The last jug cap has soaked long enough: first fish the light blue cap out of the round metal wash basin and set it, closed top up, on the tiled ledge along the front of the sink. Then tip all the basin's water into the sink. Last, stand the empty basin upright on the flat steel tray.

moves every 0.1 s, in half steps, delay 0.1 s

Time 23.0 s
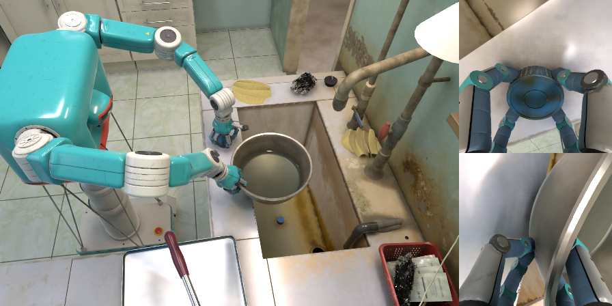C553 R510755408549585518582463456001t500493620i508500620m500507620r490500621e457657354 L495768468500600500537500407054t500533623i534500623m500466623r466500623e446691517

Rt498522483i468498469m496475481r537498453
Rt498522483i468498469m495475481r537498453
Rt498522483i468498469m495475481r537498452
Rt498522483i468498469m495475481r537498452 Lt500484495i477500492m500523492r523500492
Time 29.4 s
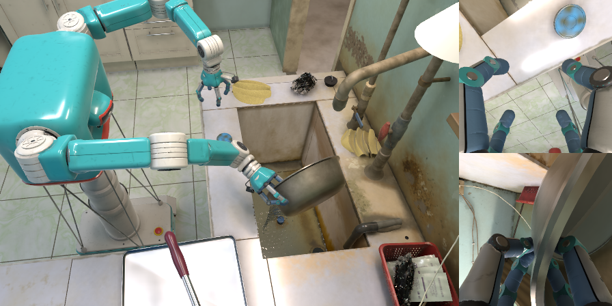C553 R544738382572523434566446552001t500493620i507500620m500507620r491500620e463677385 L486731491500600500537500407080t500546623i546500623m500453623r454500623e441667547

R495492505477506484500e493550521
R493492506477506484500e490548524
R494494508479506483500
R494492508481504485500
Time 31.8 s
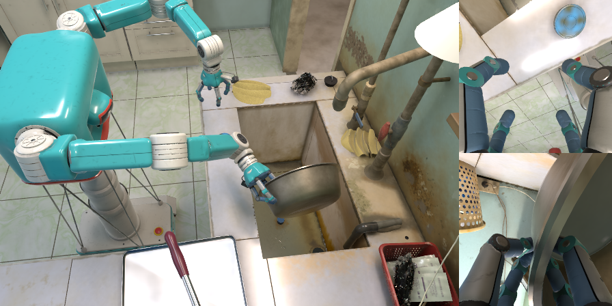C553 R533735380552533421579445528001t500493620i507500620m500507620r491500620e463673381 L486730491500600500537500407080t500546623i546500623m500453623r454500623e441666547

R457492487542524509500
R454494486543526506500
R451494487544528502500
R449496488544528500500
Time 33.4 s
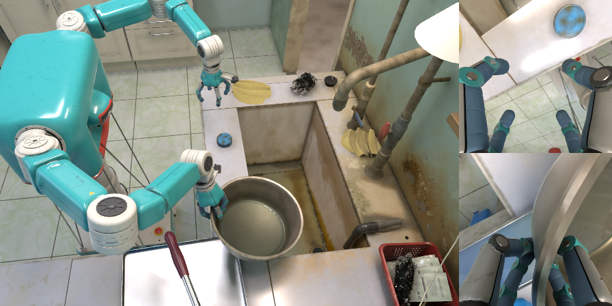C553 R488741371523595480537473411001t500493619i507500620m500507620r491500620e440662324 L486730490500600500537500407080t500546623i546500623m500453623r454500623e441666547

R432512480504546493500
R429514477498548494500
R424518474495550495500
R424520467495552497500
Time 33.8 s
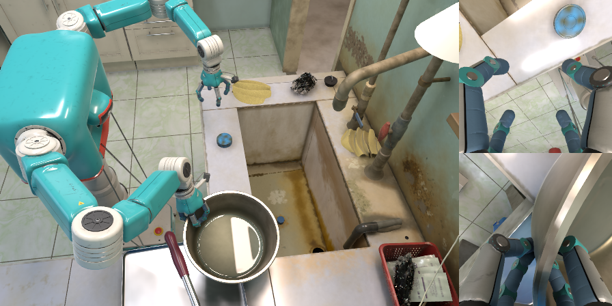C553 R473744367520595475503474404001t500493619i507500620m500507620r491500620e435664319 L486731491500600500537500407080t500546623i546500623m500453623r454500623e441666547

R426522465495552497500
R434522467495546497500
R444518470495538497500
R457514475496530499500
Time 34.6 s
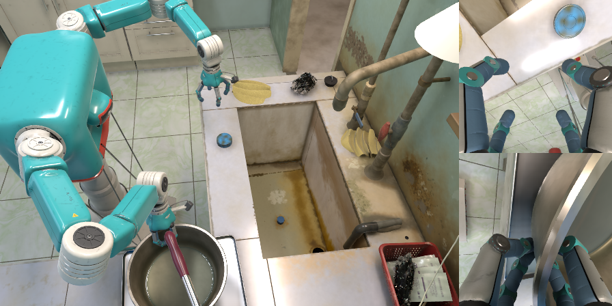C553 R452752356506593464457470415001t500493619i507500620m500507620r491500620e430667315 L486730490500600500537500407080t500546623i546500623m500453623r454500623e441666547

hold
R500504500e509500508
R502514499498500499500
R504524501
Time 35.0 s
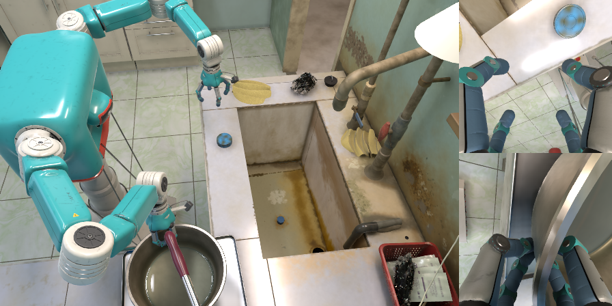C553 R452753356506593463457469415001t500493619i507500620m500507620r491500620e431668315 L486731490500600500537500407080t500546623i546500623m500453623r454500623e441666547

R502528501498500499500
R500524500
R500516500
R500506500
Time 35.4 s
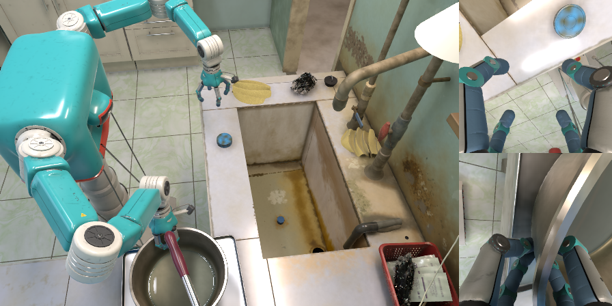C553 R453759356506593463457469415001t500493619i507500620m500507620r491500620e433672317 L486730490500600500537500407080t500546623i546500623m500453623r454500623e441666547

hold
R498496501
hold
hold
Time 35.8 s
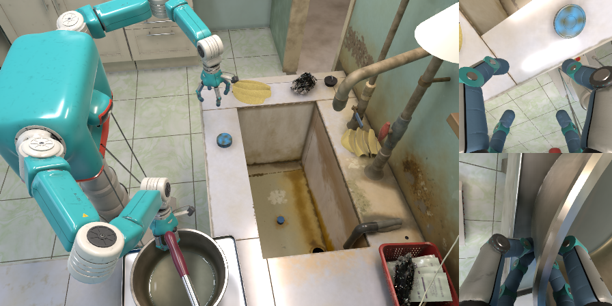C553 R453760356506593463457469415001t500493619i507500620m500507620r491500620e433672317 L486730491500600500537500407080t500546623i546500623m500453623r454500623e441666547

R498500501498500499500
R498504501
R498508501
R498508501
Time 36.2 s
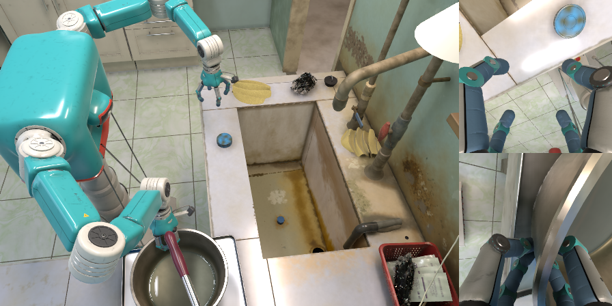C553 R453761356507592462457469415001t500493619i507500620m500507620r491500620e434673317 L486730491500600500537500407080t500546623i546500623m500453623r454500623e441666547

R498506501t500523481i469500468m500469468r534500466
R500506500
R498496501
R499496498
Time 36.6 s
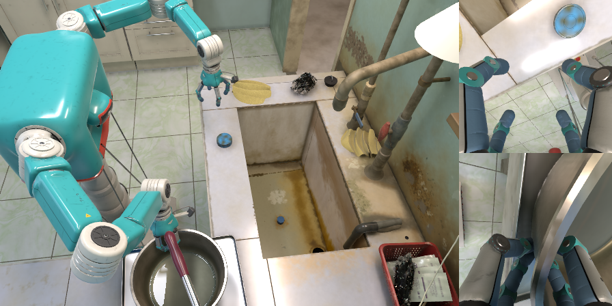C553 R453762357507592462456468416001t500493619i507500620m500507620r491500620e435674317 L486730491501600500537500407080t500546623i546500623m500453623r454500623e441666547

hold
hold
hold
hold
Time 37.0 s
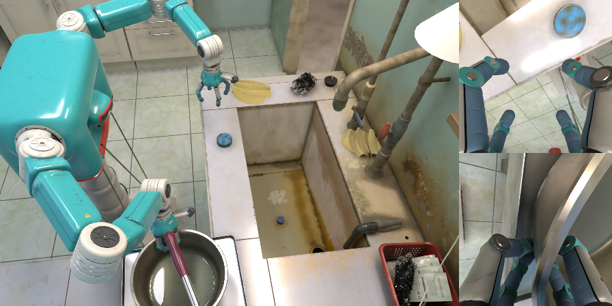C553 R453762356507592462457469416001t500493619i507500620m500507620r491500620e434673317 L486730491500600500537500407080t500546623i546500623m500453623r454500623e441666547

R498498501500500500500t500517488i475500480m500476480r527500479
Rt500505497i492500495m500492495r509500495
Rt500499500i501500500m500501500r499500500
Rt500497500i502500500m500502500r498500500
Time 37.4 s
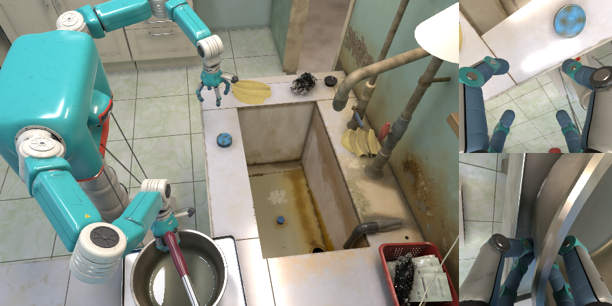C553 R453762356507592463457469415001t500492620i508500620m500507620r491500620e434673317 L486730491501600500537500407080t500546623i546500623m500453623r454500623e441666547

Rt500497500i503500500m500503500r496500500
Rt500496500i505500500m500505500r495500500
Rt500485502i516500502m500516502r485500502
Rt500481502i517500502m500520502
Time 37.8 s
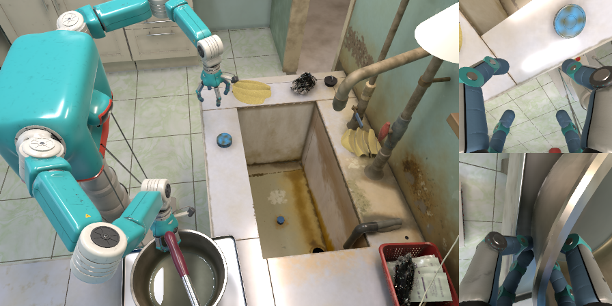C553 R453762356507592462457469416010t500488620i512500620m500511620r487500620e434674317 L486730491500600500537500407080t500546623i546500623m500453623r454500623e441666547

Rt500487502i513500502m500515502r489500502
Rt500495501i506500501m500507501
R500494500t500495501i507500501m500506501r493500501
R498484501t500490501i512500501m500511501r488500501
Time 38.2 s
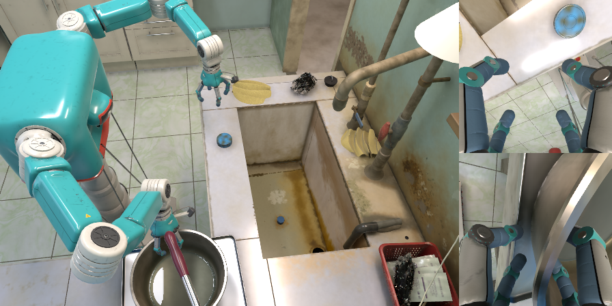C553 R453762356507592462457469416041t500473622i526500623m500527622r474500623e434673317 L486730491500600500537500407080t500546623i546500623m500453623r454500623e441666547

R497470503
R494456508i508500500r492500500
R493446510t500497500
R493438512r498500500
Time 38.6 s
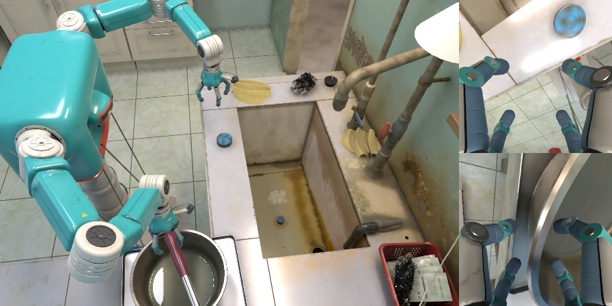C553 R453755358507592462457469415060t500463623i537500623m500537623r464500623e433669316 L486730491500600500537500407080t500546623i546500623m500453623r454500623e441666547

R494434514t500495500i505500500m500504500r495500500
R493432521t500496500i504500500m500504500
R497436526
R508442535
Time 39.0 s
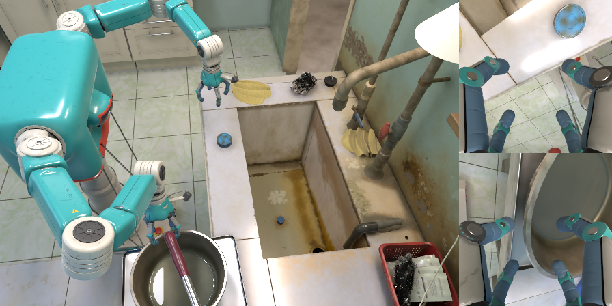C553 R452741362507592462457469415067t500459623i540500623m500540623r460500623e432663317 L486730491500600500537500407080t500546623i546500623m500453623r454500623e441666547

R522448540e530478531
R530456539e530476531
R533464536
R527472530
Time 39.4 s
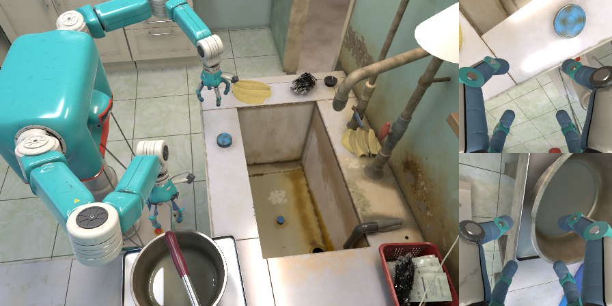C553 R457731370507592462457469416069t500459623i541500623m500541623r459500623e438658324 L486731491500600500537500407080t500546623i546500623m500453623r454500623e441667547

R521480521
R509490510
hold
hold
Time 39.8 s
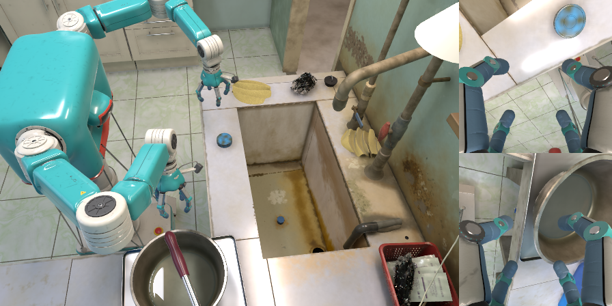C553 R461728374507592462457469416069t500459623i541500623m500541623r459500623e441658326 L486730491501600500537500407080t500546623i546500623m500453623r454500623e441667547

hold
hold
hold
hold
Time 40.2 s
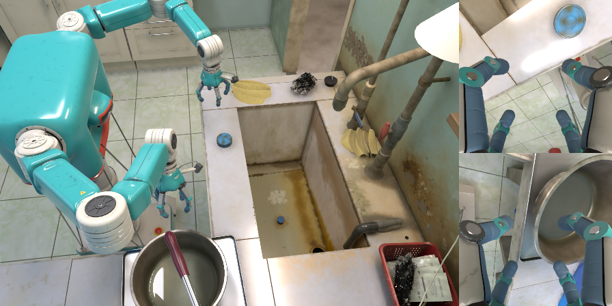C553 R461728373507592462456469416069t500459623i541500623m500541623r459500623e441658326 L486730491500600500537500407080t500546623i546500623m500453623r454500623e441667547

hold
hold
hold
hold
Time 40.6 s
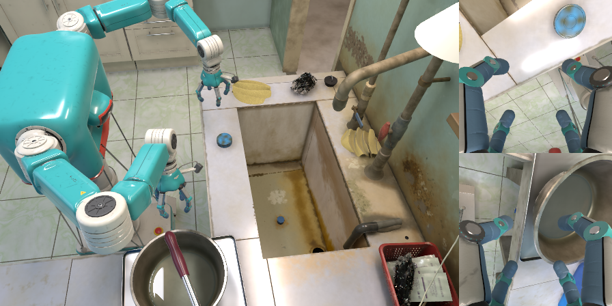C553 R461728373507592462456469416069t500459623i541500623m500541623r459500623e441658326 L486730491500600500537500407080t500546623i546500623m500453623r454500623e441667547

hold
hold
hold
hold
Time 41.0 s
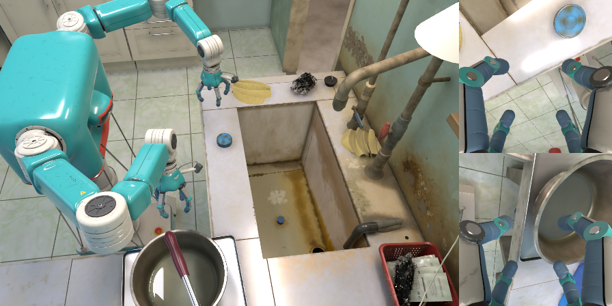C553 R461728373507592462456469416069t500459623i541500623m500541623r459500623e441658326 L486730491500600500537500407080t500546623i546500623m500453623r454500623e441667547

hold
hold
hold
hold
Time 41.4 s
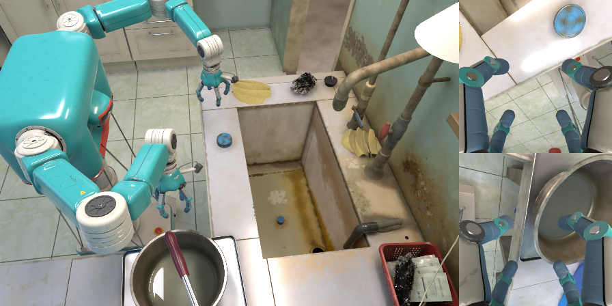C553 R461728373507592462456469416069t500459623i541500623m500541623r459500623e441658326 L486730491500600500537500407080t500546623i546500623m500453623r454500623e441667547

hold
hold
hold
hold
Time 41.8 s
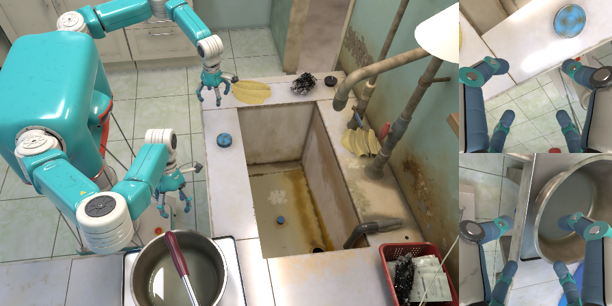C553 R461728373507592462456469416069t500459623i541500623m500541623r459500623e441658326 L486730491500600500537500407080t500546623i546500623m500453623r454500623e441667547

done
